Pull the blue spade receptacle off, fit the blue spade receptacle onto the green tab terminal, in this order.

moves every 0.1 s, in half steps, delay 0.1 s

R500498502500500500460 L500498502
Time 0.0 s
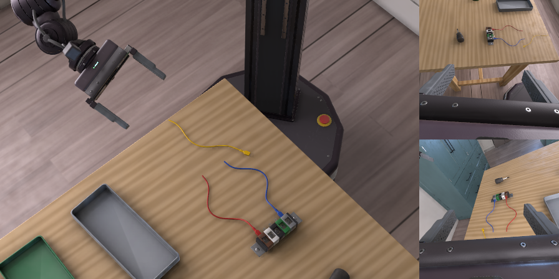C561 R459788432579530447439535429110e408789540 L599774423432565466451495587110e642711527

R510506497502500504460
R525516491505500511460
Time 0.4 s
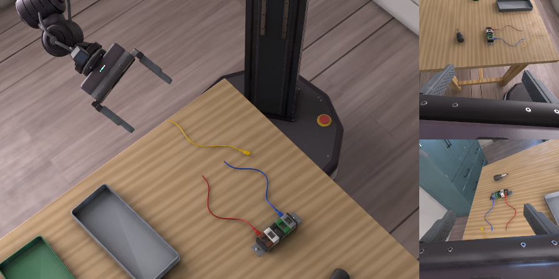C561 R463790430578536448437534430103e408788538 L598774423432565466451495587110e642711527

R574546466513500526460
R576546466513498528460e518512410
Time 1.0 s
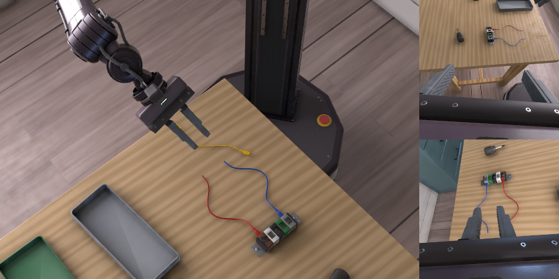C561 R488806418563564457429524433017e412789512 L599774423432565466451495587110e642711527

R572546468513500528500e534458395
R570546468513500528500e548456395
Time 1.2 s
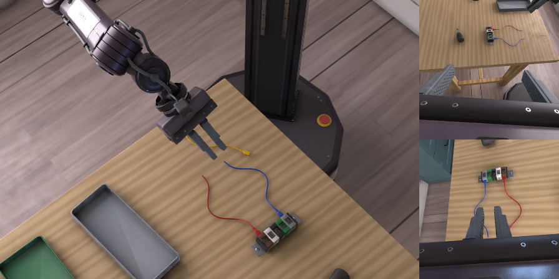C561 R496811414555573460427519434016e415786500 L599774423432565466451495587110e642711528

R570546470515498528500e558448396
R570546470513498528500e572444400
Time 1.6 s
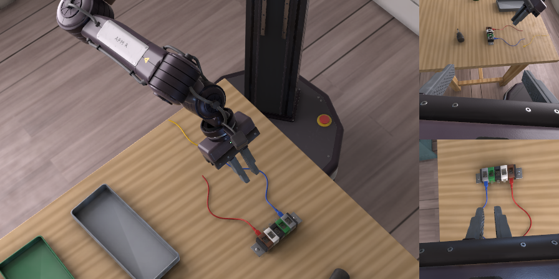C561 R512822407539587470425511435016e428775477 L599774423432565466451495587110e642711528

R549558475511500525500e603476441
R532558482509500523500
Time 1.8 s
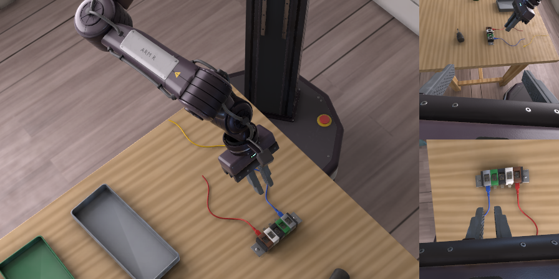C561 R519829403529592474424506435016e438770469 L599774423432565466451495587110e642711528

R515552490508500517500
R504540496507500513500
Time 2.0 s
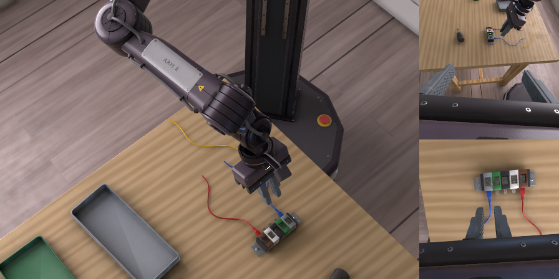C561 R522835401521595478424502435016e448769464 L599774423432565466451495587110e642711528

R500526498503500508500
R502512500
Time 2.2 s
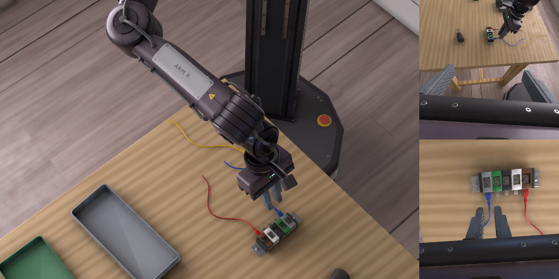C561 R522840400517597480424500436016e454768463 L599774423432565466451495587110e642711528

hold
hold
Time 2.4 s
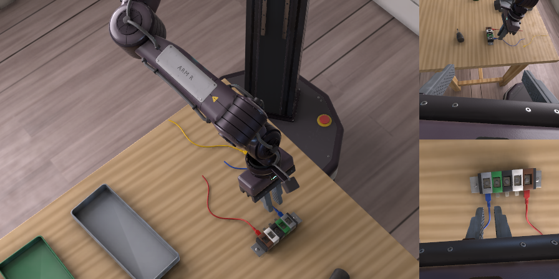C561 R522841400516597480424500436016e455769462 L599774423432565466451495587110e642711528

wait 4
R498498504
hold
hold
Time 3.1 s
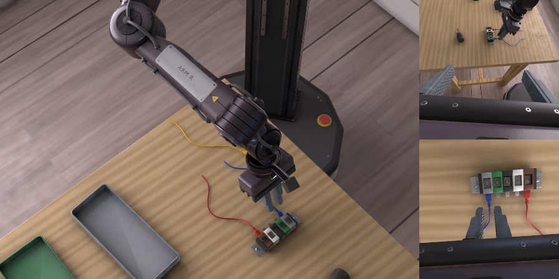C561 R522841400516597480424500436016e455769463 L599774423432565466451495587110e642711528

hold
R500506500
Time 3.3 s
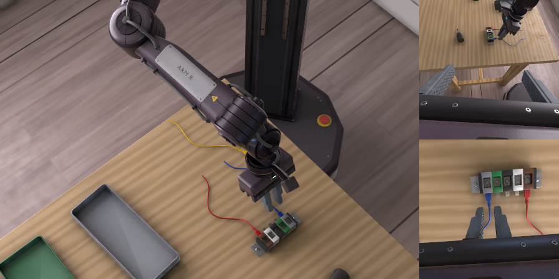C561 R522841400516597480423500436016e455769463 L599774423432565466451495587110e642711528

R502514496
R502514496
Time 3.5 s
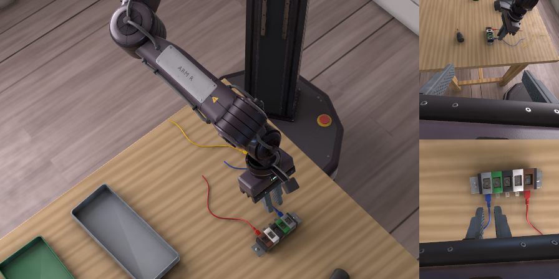C561 R522842400516597480423500436016e456769463 L599774423432565466451495587110e642711528

R502510498500500500484
R502506500
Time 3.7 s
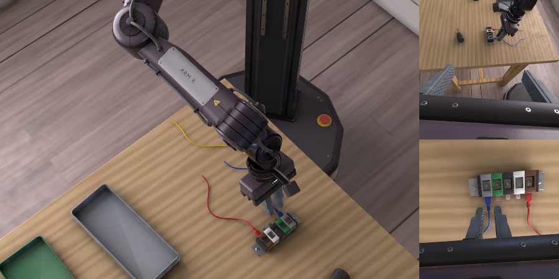C561 R523843399516597480423500436016e457769462 L599774423432565466451495587110e642711528

R500502502
hold
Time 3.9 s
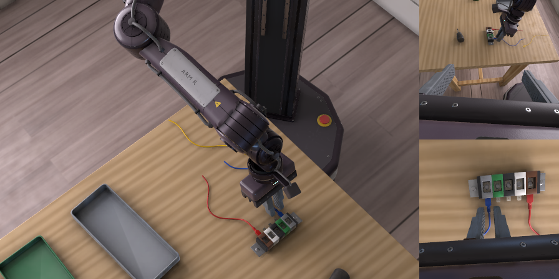C561 R523844399516597480423500436006e457770462 L599774423432565466451495587110e642711528

hold
hold
R490500503500492500500
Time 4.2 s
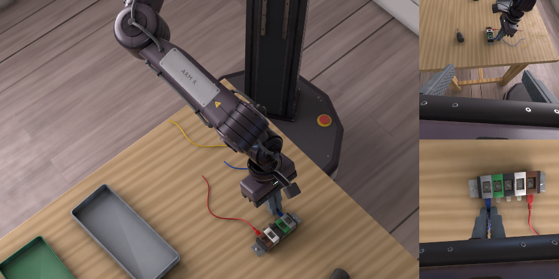C561 R523844399516597480423500436004e457770462 L599774423432565466451495587110e642711528

R482500502500482500500
R472500497500472500500 L498498504
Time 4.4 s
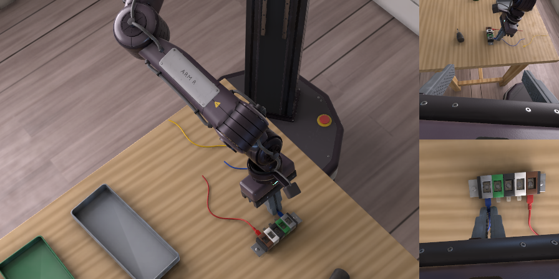C561 R523844399517597480425500434004e457770463 L599774423432565466451495587110e642711528

R468500494500472502500
R476500499500496504500
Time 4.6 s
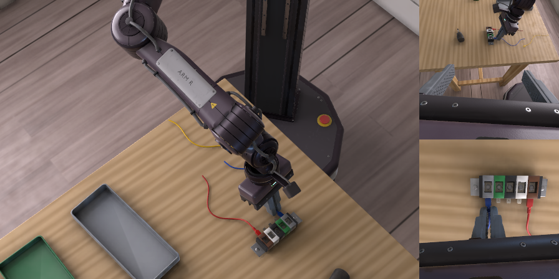C561 R523844399521596483433501426004e456769463 L599774423432565466451495587110e642711528

R485498506499526506500
R494498513500538504500
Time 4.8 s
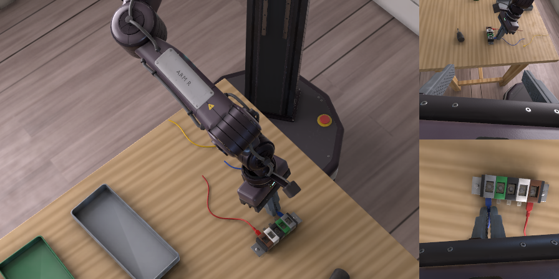C561 R523844398522596483436501423004e455769462 L600774423432565466451495587110e642711528

R502498518502540504500
R509498523502540502500
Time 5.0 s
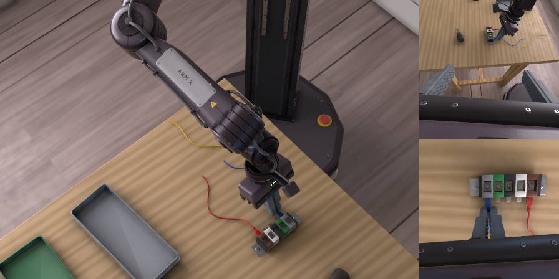C561 R523844399519596480425500433004e455770463 L599774423432565466451495587110e642711528

R515498524502532502500
R504498519502504500500
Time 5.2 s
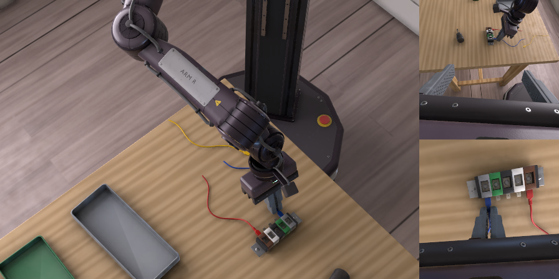C561 R524844400514596477416499446004e456771463 L598774423432565466452495587110e642711528

R495498511504474498500
R485500504504462500500
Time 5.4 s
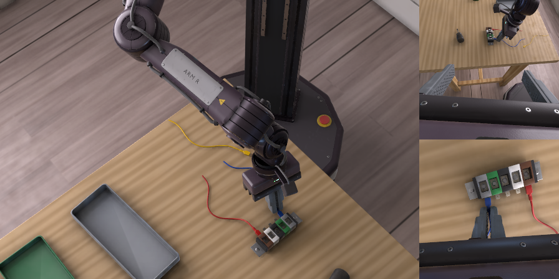C561 R524844400513596476414499450004e457771463 L598774423432565466451495587110e642711528

R478500499504460500500
R472500495502460502500
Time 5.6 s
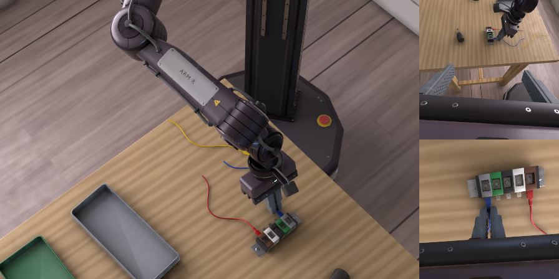C561 R523844399517596479422500438004e456770463 L599774423432565466451495587110e642711529

R469500492500468502500
R478500499500496502500
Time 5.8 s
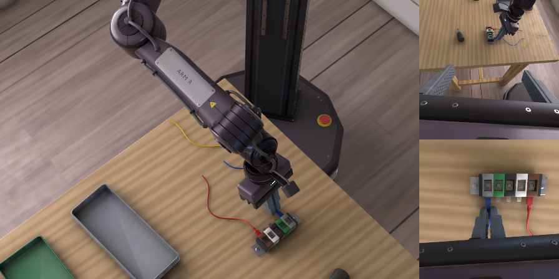C561 R522844399520596482432501426004e455769463 L600774424432565466451495587110e642711529

R487500507500526504500
R496500514500538504500
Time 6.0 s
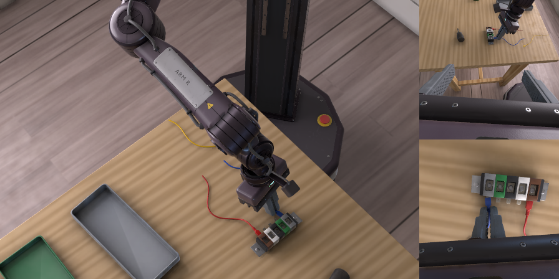C561 R522844399522596483436501423004e455769463 L600774423432565466451495587110e642711528

R504498519502540504500
R512498521502540502500
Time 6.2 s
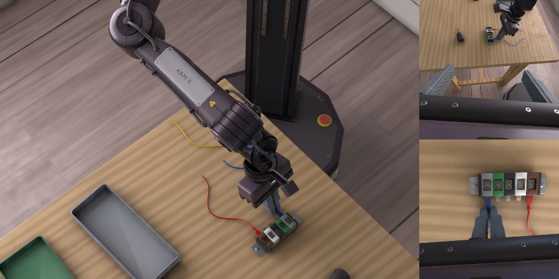C561 R523844399519596480425500433004e455770463 L599774423432565466451495587110e642711528

R515498524502532502500
R506498517502504500500
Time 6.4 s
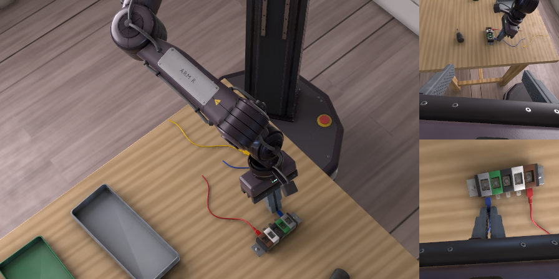C561 R523844400514596477416499446004e456771463 L598774423432565466451495587110e642711528

R495498509504476498500 L499498506
R489500507504468498500 L501498506
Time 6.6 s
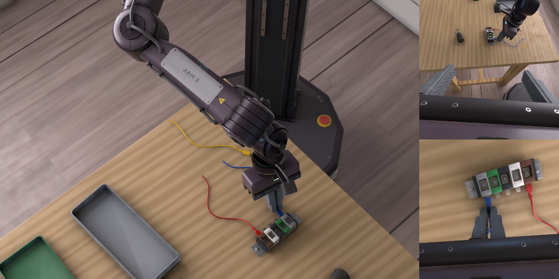C561 R524844400512596476413499450004e457771463 L598774423432565466451495587110e642711528

R489500505502476500500
R491500505502488502500
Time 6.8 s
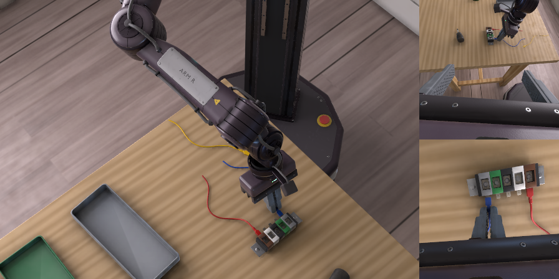C561 R523844400516596478420500440004e455770463 L599774423432565466451495587110e642711528

R491500505
R493500507502498500500
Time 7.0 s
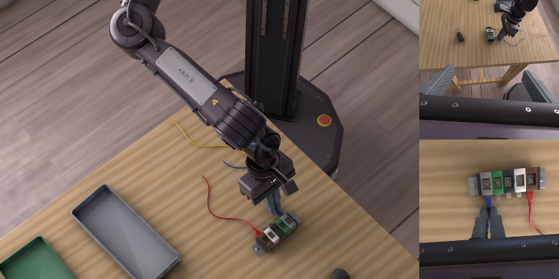C561 R523844400517596479423500436004e455770463 L599774423432565466451495587110e642711528

R493500507
hold
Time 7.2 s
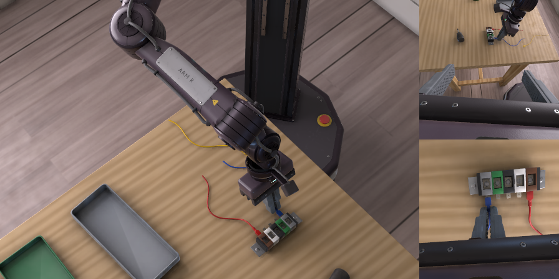C561 R523844400517596480423500436004e455770463 L599774423432565466451495587110e642711528

R489500507502492502500 L497496506
R483500504502482502500
